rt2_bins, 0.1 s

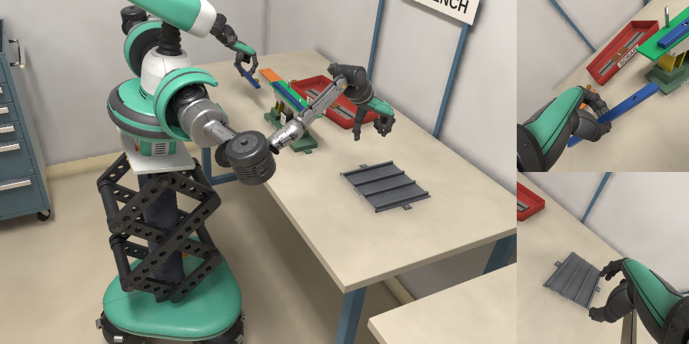R 495 -405 1074, 1 -1 -100, 100 0 1, 66, tips 15 6 124, 24 87 126, 6 87 126, -10 40 66, -21 39 60. L 413 286 977, 1 0 -100, -100 4 -1, 13, tips 16 -34 124, 24 -62 125, 6 -62 125, -10 -43 56, -22 -41 51. Base. Camera -257 -1314 1750, 34 74 -58, 92 -40 2

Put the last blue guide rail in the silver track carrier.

0 128 128 128 128 128 128 80 128 128 128 128 128 128 128 128 128 128 128 128 128 128 128 132 115 141 128 128 128 255 128 128 128 128 128 128 128 128 128 128 128 128 128 128 128 128 128 128
